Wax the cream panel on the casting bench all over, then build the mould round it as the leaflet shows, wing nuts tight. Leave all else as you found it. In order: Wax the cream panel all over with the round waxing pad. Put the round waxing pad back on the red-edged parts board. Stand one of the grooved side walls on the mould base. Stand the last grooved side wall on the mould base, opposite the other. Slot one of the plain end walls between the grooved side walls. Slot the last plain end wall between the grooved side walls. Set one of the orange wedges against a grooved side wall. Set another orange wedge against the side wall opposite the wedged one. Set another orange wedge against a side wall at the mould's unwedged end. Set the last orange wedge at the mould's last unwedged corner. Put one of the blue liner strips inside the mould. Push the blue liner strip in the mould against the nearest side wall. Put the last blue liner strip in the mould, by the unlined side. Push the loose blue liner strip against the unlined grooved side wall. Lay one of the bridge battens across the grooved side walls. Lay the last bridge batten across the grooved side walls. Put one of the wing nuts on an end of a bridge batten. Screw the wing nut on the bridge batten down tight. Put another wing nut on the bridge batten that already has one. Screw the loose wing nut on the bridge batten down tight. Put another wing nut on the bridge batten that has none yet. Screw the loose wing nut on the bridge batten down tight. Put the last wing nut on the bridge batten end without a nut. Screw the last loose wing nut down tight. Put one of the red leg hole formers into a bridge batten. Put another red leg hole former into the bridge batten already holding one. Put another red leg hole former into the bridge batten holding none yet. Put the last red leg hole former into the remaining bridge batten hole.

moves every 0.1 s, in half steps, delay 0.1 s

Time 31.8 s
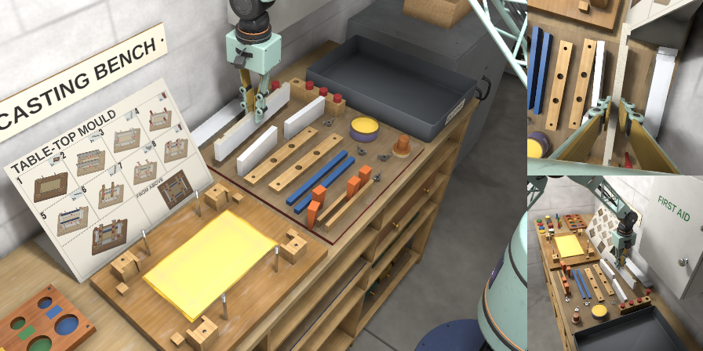C544 R491718542499600500417499556017e570560493

R515454450499468497500
R516460446498462499500
R515466448497462498500
R513470447497462498500
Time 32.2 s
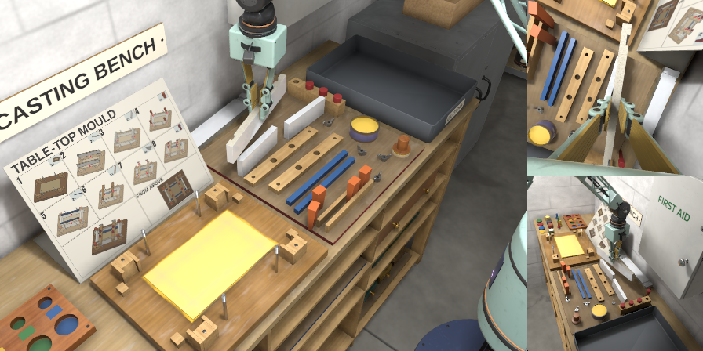C544 R494708532499600501407499538017e576552484

R510474447498462499500
R510476447498462499500
R509478449498462499500
R506480449498462499500
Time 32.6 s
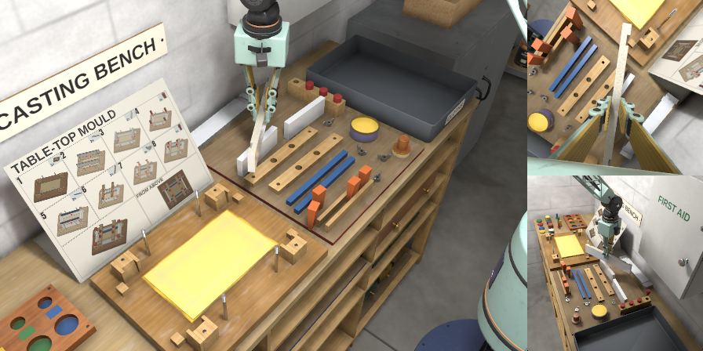C544 R497703521499600501401499511017e580546477

R504482450498462499500
R504482450498462499500
R502484452498462499500
R500486452498460499500
